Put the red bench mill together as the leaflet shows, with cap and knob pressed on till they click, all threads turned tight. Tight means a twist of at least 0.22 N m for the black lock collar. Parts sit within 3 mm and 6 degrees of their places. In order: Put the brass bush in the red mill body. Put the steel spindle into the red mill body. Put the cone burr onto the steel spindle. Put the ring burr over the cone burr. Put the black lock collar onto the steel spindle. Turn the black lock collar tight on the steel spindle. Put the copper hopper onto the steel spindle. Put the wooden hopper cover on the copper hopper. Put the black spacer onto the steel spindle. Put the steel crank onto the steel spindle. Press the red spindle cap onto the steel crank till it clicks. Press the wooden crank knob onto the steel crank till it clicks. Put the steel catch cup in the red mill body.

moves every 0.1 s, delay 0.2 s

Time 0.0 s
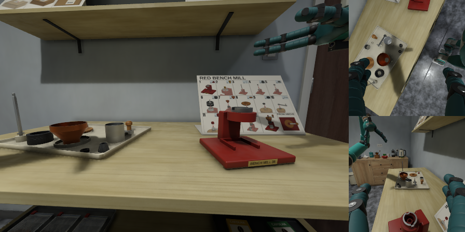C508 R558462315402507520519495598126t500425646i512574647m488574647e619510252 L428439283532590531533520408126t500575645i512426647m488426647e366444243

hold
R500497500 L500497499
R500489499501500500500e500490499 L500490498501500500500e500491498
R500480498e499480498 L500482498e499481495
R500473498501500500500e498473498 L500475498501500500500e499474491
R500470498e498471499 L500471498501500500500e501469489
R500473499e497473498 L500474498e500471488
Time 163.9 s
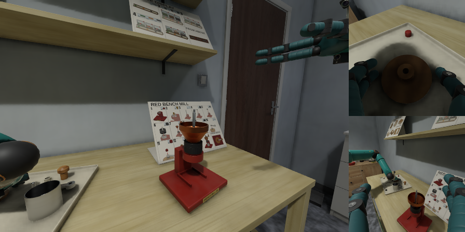C508 R557473316402507519518495598126t500425646i512574647m488574647e613516249 L375562317420556523534510594104t500561646i512440646m488440647e379481266

L500500500
hold
hold
hold
hold
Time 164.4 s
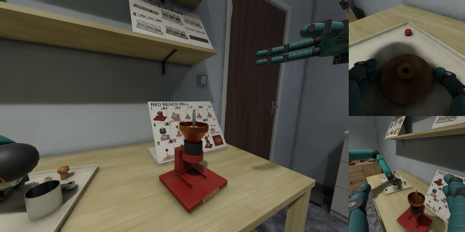C508 R557473316402507519518495598126t500425646i512574647m488574647e613516249 L375562317420556523534509594104t500561646i512440646m488440647e379481266

L500500500
Lt500497500i500504500m500503500
Lt500488500i500512500m500512500
Li500513500m500512500
Lt500491500i500506500m500505500
Lt500505500m500501500
Lt500502500i500501500m500505500
Lt500498501i500504501m500508501
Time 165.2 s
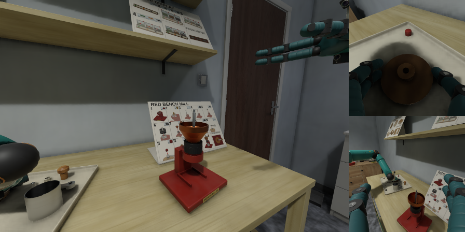C508 R557473316402507519518495598126t500425646i512574647m488574647e613516249 L375562317420556523534510594088t500553646i512451646m488446646e379481266

Lt500494501i500505501
Lt500490500i500508500m500509500
hold
Lm500510500
Li500503500m500512500
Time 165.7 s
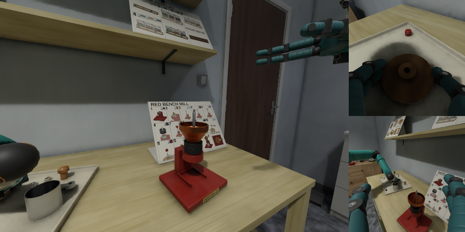C508 R557473316402507519518495598126t500425646i512574647m488574647e613516249 L375562317420556523534510594084t500554646i512457647m488448647e379481266

hold
L500499500
L501493500
L502485501t500494500i500499500m500510500
L510478504500503500500t500495500m500509500
L521474508500506500500t500496500i500498500m500508500
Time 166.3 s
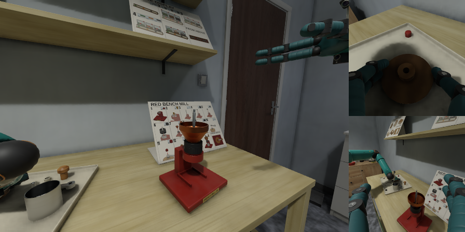C508 R557473316402507519518495598126t500425646i512574647m488574647e613516249 L375559317420556523534510594082t500553646i512460647m488448646e378479265

L533474513500509500500t500499500i500493500m500498500
L540477516500511500500
L529485512500507500500
hold
hold
